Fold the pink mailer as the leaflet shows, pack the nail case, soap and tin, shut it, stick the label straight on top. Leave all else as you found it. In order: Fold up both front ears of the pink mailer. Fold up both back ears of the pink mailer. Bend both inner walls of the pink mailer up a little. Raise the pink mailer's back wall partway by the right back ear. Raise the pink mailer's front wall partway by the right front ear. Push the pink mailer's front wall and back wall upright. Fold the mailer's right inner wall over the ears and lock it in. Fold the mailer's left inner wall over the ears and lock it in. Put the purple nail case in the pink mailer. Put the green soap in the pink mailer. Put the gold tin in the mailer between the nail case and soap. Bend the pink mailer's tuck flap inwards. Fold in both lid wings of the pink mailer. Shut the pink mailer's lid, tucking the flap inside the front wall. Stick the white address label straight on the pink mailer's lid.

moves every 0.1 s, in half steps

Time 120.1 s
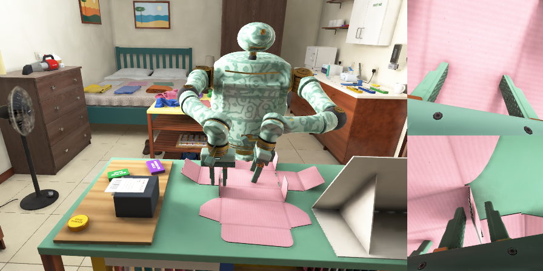C522 R516622438506600508401505511029e486560500 L551629465476597502511500599076e631577491

R500500500500500500497
hold
R498500499500500500497
hold
R499502498502500499497
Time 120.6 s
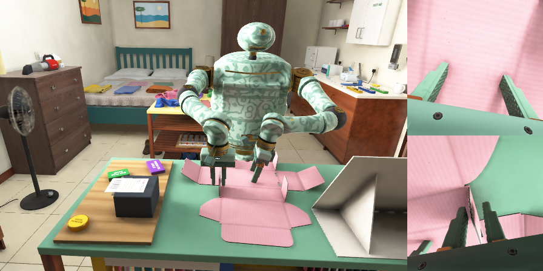C522 R516622438506600508401505511023e486560501 L551629465476597502511500599076e631577491

hold
R500500500500500500497
R500500500
R499500498500500500497
hold
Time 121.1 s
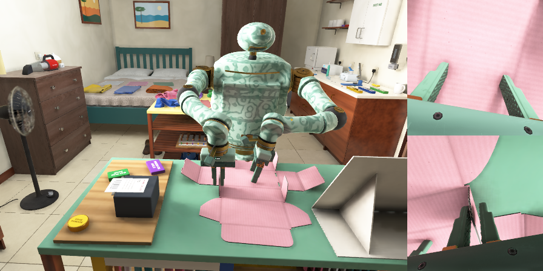C522 R516622438506600508401505511014e486560500 L551629465476597502511500599076e631577491

R499502498500500500497
hold
R499502498500500500497
hold
R500500500500500500497
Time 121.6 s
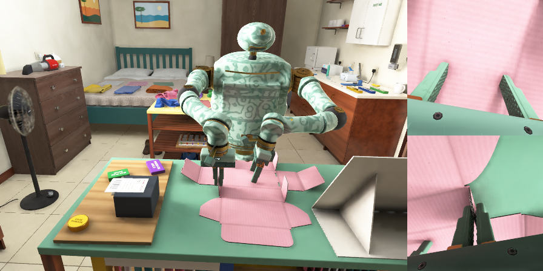C522 R516622438506600508401505511006e486560500 L551629465476597502511500599076e631577491

hold
hold
hold
R496496501492500502500
R497492505480502503508
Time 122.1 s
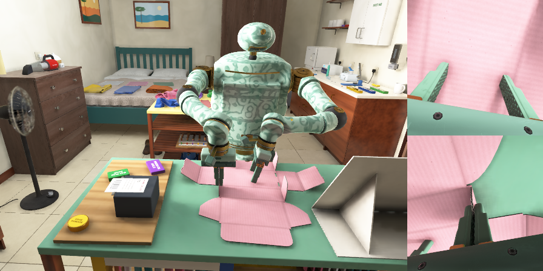C522 R517622438506600505401505510002e484560501 L551629465476597502511500599076e631577491

R496488509470502504500e424480518
R497486511466500505500
R497486513466500505500
R498486515464502505500 L502522501500498500500
R498486517464502503500
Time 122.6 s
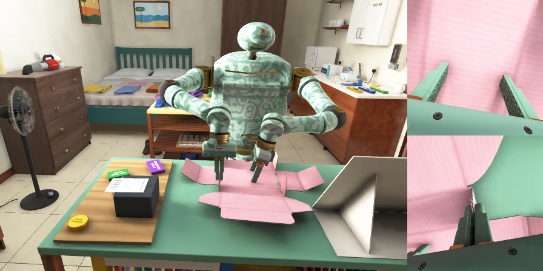C522 R517619441502597474401504510003e466556507 L551629466475597503512500599076e631577491

R499486519464500503500
R501488518464500503500
R501490518466500505500
R501492520470500504500
R502492524474500503500
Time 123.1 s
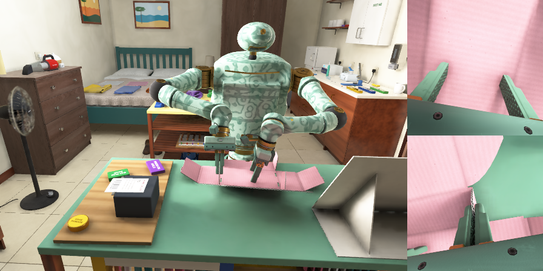C522 R517616446499583444400504508003e456557512 L551629466475597503512500599076e631578491

R504496532486500502500
R506500538496500501500e487496507
R505508544502500499508e491494504
R506514548
R507522544
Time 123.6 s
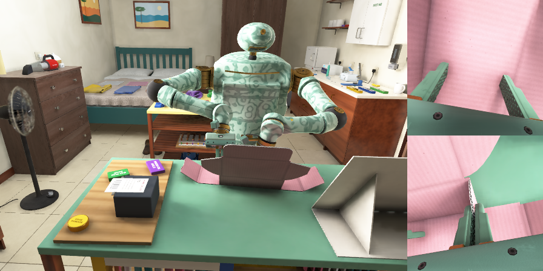C522 R518616456497578437400503508003e453557514 L551629466475597503513500599076e631578491

R506526538
R506528531
R504526524
hold
hold
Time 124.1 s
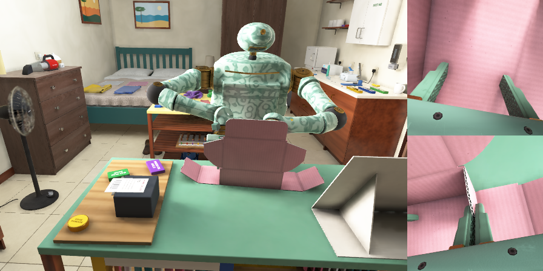C522 R519621462497578438400503508003e453560515 L551629466475597503513500599076e631578491

hold
R499502498500500500500
hold
hold
hold
R499502498500500500500
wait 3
R499502498500500500521
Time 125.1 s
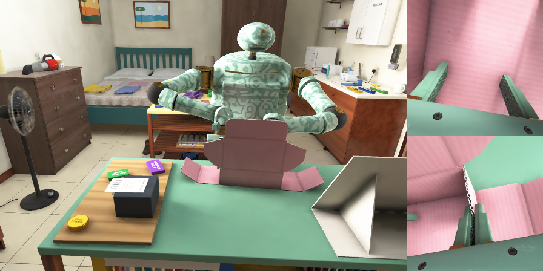C522 R519621462496578438400502508003e453560515 L551629466475597503513500599076e631578491

hold
hold
hold
R502492506507500496505
R503458534527502493500
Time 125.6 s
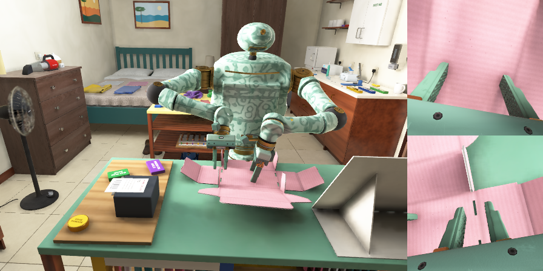C522 R519620463497579439400503508029e452560515 L551629466475597503513500599076e631578491

R504430565544504493500
R508442589540504496500
R512472602530502496500
R514500612518500497500
R514520610510500499497
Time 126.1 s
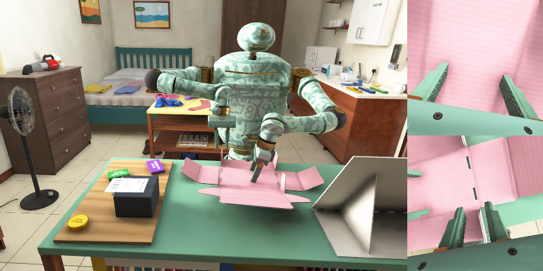C522 R521609487500593464401505512029e450546517 L551629466475597503513500599076e631578491

R511534582506500500500
R508544546506500500497
R503552512
R502550491502500499497
R501530489
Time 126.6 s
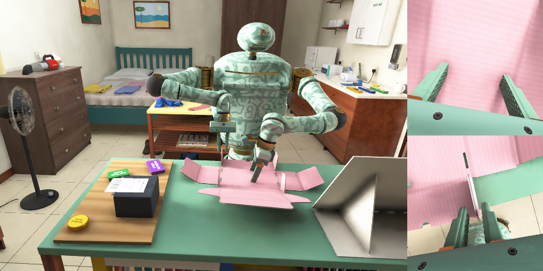C522 R523621498500594467401504512020e452553515 L551629466475597503513500599076e631578491

R498510494500500500497
R499500498
R500500500500500500497
hold
R499500498502500499497
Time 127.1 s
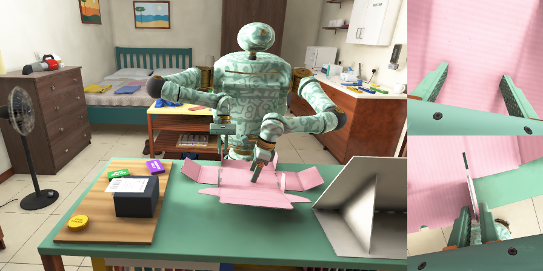C522 R523622497500594467401504512014e452554515 L551629466475597503513500599076e631578491

hold
R499500498500500500497
hold
R501502498500500500497
hold
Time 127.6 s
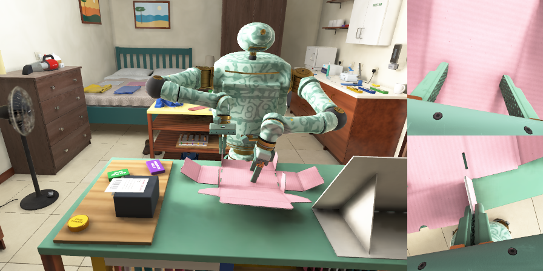C522 R523622497500594467401504512002e452553515 L551629466475597503513500599076e631578491

hold
hold
R500498494510500497500
R499494490520500497508
R499492488528500497500
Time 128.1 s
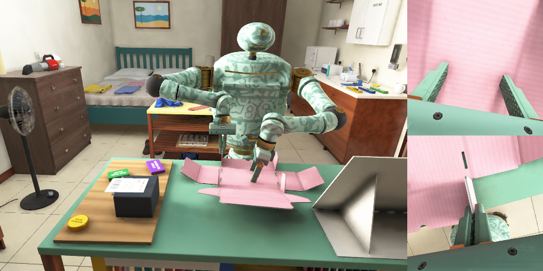C522 R523620497501597477401504512002e452552515 L551629466475597503513500599076e631578491

R498490484534500495500
R497488480536500495500
R498488478536500495500
R498490478536500495500
R498492478536502495500
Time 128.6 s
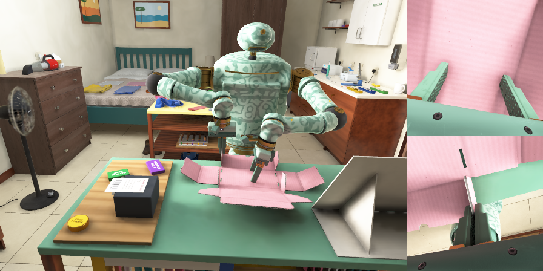C522 R522617493506599511401504513003e453550514 L551629466475597503512500599076e631578491

R498494478536502495500
R498496476536500495500
R498498476536500495500
R497500474531500494500
R498502468520500497500
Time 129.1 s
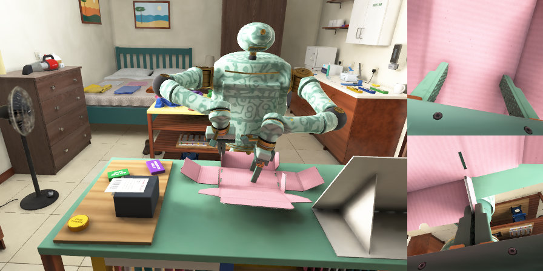C522 R522615487510590542401504515003e460551509 L551629466475597503512500599076e631578491

R495506458
R496514452499502498508
R495520448
R494526452498500499500
R496526462
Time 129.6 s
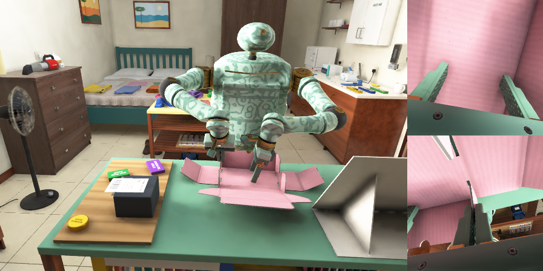C522 R520619476510589544401504516003e468554506 L551629466475597503512500599076e631578491

R498520476
hold
hold
hold
R499502498500500500500
hold
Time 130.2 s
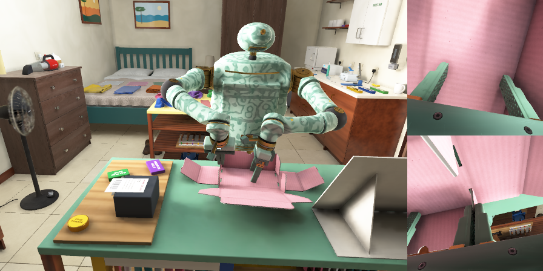C522 R520620475510590543401503515003e470555505 L551629466475597503512500599076e631578491

hold
hold
R499500498500500500500
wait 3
R501502498501500498521
hold
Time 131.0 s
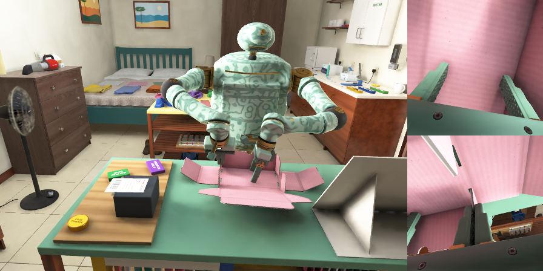C522 R520620475509590543401503516014e470555505 L551629466475597503512500599076e631578491

hold
R499500498500500500500
R499490496496500499509
R497452490484496500500
R495420489475490500509
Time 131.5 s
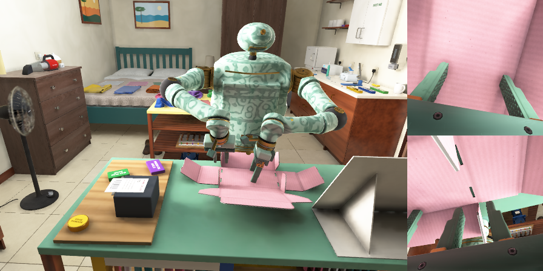C522 R520616474509592539401504514033e468552506 L551629466475597503512500599076e631578491

R499428496474476496500
R505456505478464493509
R511480510482452492500
R512492513481446490508
R513496517483444490500
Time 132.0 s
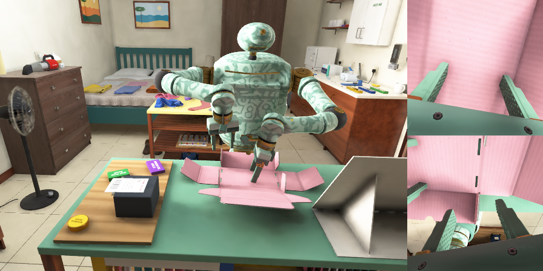C522 R522604475505598521403510478059e462547509 L551629466475597503512500599076e631578491

R515496517483444490510
R517498516483444492500
R515498519483444492510
R516502523486442493500
R522506527488442495511
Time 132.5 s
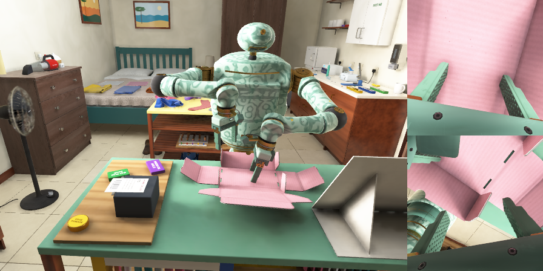C522 R526603481506600508430509430079e458551510 L551629466475597503512500599076e631578491

R525508531489442499500
R525508531489444499510
R525512531491444498500e507530496
R522516529492448500504e509534496
R516530521494460500500
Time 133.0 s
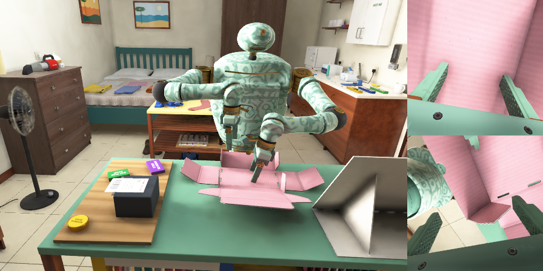C522 R532606490505600500475502403104e460558510 L551629466475597503512500599076e631578491

R511544512496474499500
R505560503500488500500
R501572498500496500500
R498574494
R499568496
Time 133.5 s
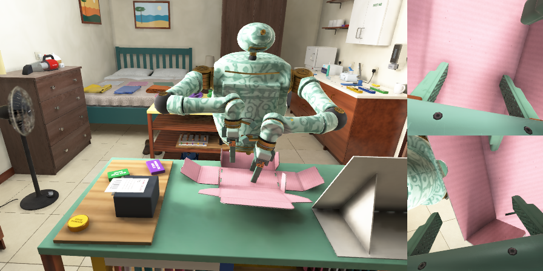C522 R534622491505600499488500401104e461571511 L551629466475597503512500599076e631578491

R499540498
hold
R499500498
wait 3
R501502498
R501502496
hold
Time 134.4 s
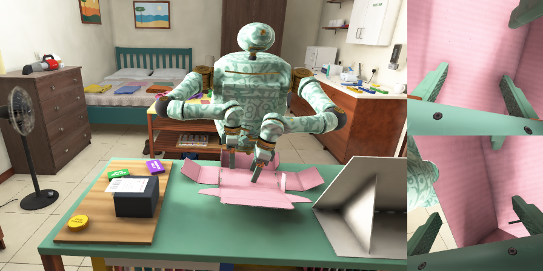C522 R534627490506600499487500401104e461574512 L551629466475597503512500599076e631578491

R499500498
hold
hold
R497498488
R495492474502500501492
R493480467
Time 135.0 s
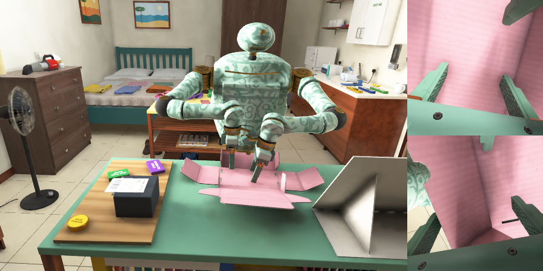C522 R533626487505600500487501401096e462574512 L551629466475597503512500599076e631578491

R496464468500500500482
R497460472
R497464472500500500486
R495474474
R497488474500500500496
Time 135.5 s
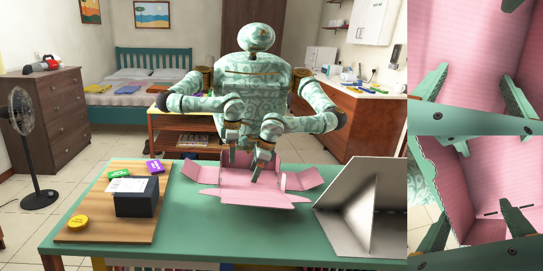C522 R532617480505600500488501401066e463567509 L551629466475597503512500599076e631578491

R498506476e508512500
R496524478
R497544480
R497556482
R499552488
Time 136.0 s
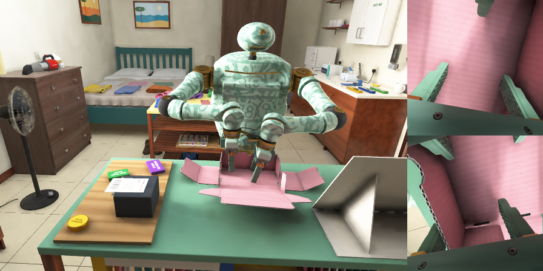C522 R531626476505600500488501401066e465573510 L551629466475597503512500599076e631578491

R498536492
R499524496
R499520496
R499518496
hold
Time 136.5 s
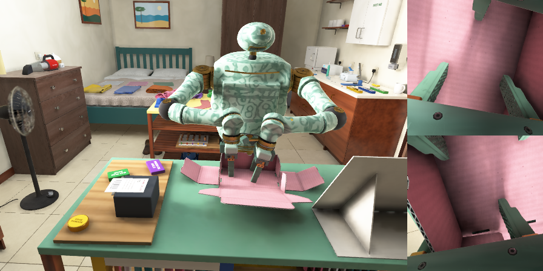C522 R531630475505600499488500401067e465577511 L551629466475597503512500599076e631578491

hold
L502472499499500498500
L505426497499500496507
L516396481498500494500
R501512502 L529402468499500488516
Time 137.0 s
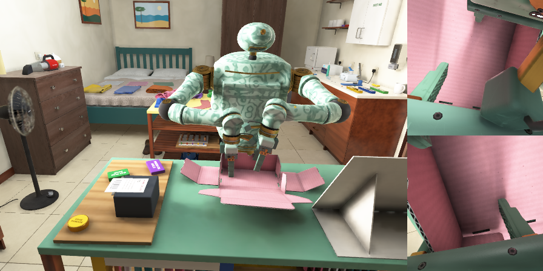C522 R531630475505600498488499401066e465577511 L554613463479598502512501599077e632569489

R501512502 L546424445499500482500
L560450427498500478522
L567478417498500478500
L567498417497500480503
L552520437498500484500
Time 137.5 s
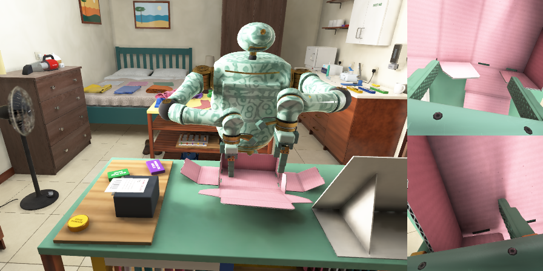C522 R531630475505600498488498401066e465577511 L569605444497600501512500599102e629557487

L532536463497500490500
L514552484
L506554498
L501536504
L501514502500500500503
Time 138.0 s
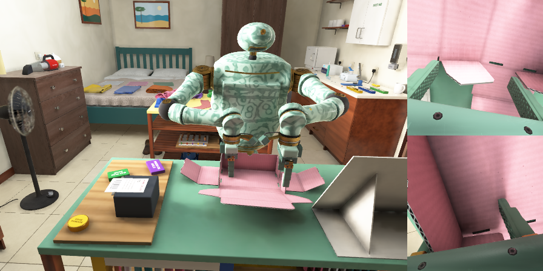C522 R531630475505600498488498401066e465577511 L572615442500600500512500599102e628563487

hold
hold
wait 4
L499502496
hold
hold
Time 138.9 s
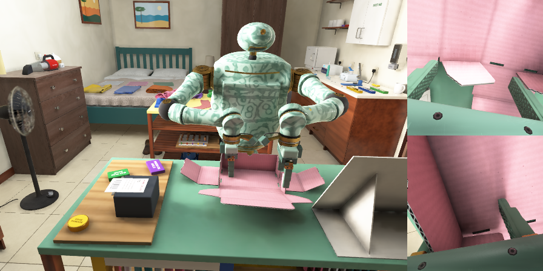C522 R531630475505600498488498401066e465577511 L572616441500600500512500599105e627563487

hold
L503500518
L505496534500500500491
L504488532
L503484526502500499477
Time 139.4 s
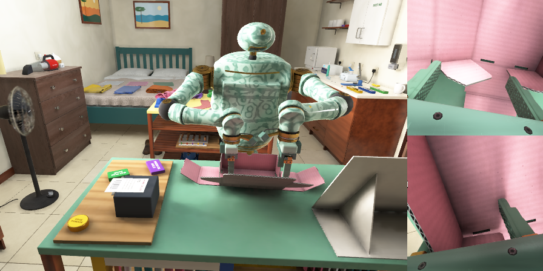C522 R531630475505600498488498401066e465577511 L573613447500600499512501599082e632562488

L501484520
L501490520502500499480
L503492520
L504496522
L503500528
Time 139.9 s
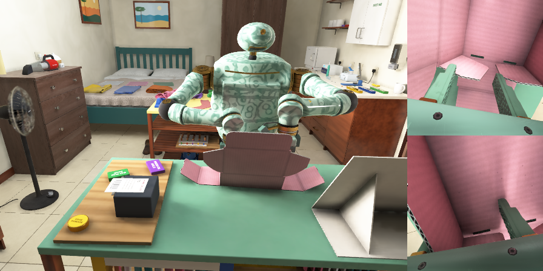C522 R531631475505600498488498401066e465577511 L574610453500600499512501599055e636560488

L503504534
L503508536
L505510534
L503510528
L503508518
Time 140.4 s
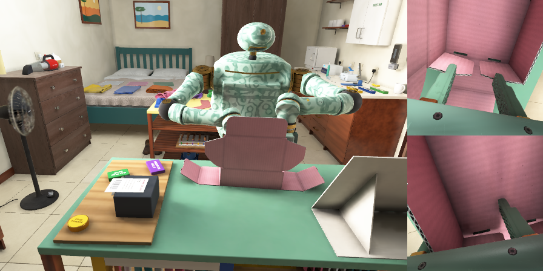C522 R531631475505600498488498401066e465577511 L575612461500600499512501599054e641560490

L498508509
L497510503
hold
hold
hold
R501458502504500499508
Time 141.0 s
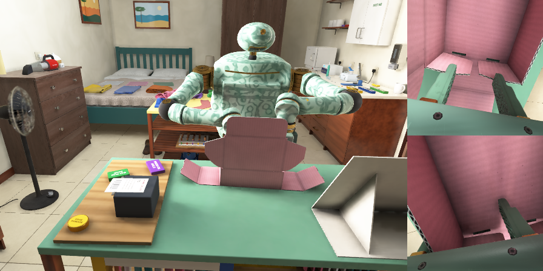C522 R531630475505600498488499401069e465577511 L574612461500600499512501599054e641560490

R501406504
R496380507504506499493
R484392510504512499479
R460426504505528497500
R436460500505546495485
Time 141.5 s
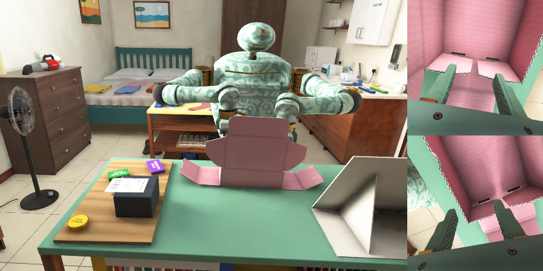C522 R525606476507600499473501404040e460559510 L574612462500600499512501599055e640560489

R421482498505556495500e438486539
R417490497505560495489e437494545
R418498494505560497500
R419502492506560498492
R425506490506562500500
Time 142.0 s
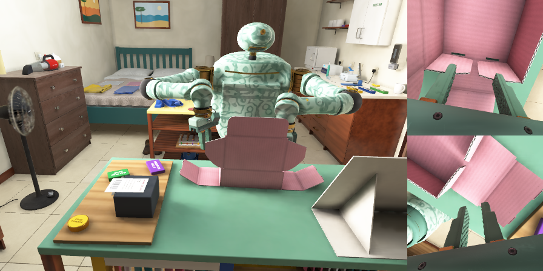C522 R503604474510600499426507433020e444556521 L574612462500600499512501599055e641560489

R431510487504562501493
R432512485505560503500
R431514487505560503495
R431514487505560503500
R432516486505558503494
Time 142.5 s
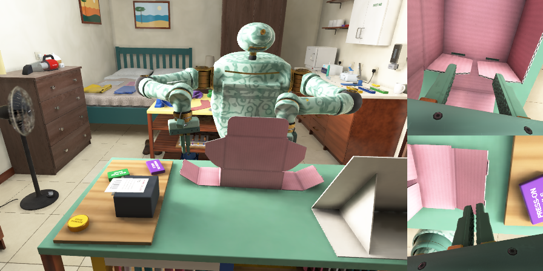C522 R484608471507600499401507485000e438555529 L574612462500600499512501599055e641560489

R441528486505552503500
R454546489504544501500
R476578494502528499500
R495598497
R504568499
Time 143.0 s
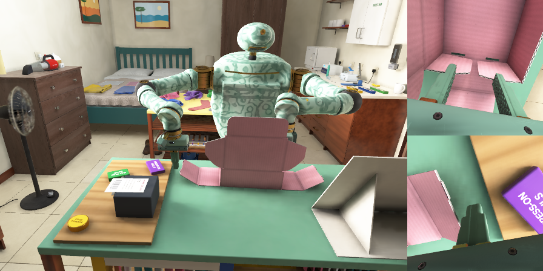C522 R476626469506600500401506512000e436561531 L574612462500600500512501599054e641560489

R502526501
R502502501498500499500
R502500499499500498500
hold
hold
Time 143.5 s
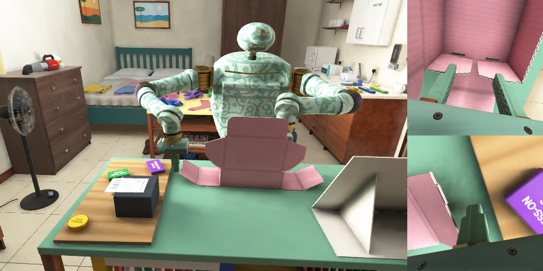C522 R476627469507600500401507512000e437563531 L574612462500600499512501599054e641560489

hold
hold
R502498501
hold
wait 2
R530492480499494490500
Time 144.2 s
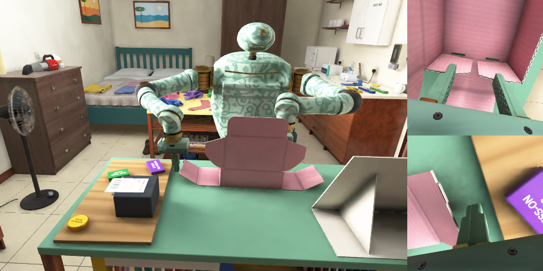C522 R477627469508600500401508512000e437563531 L574612462500600499512501599055e641560489

R558484462499490480500
R564472469498492484500
R563460488
R561452495499500490500
R555446496498500484520
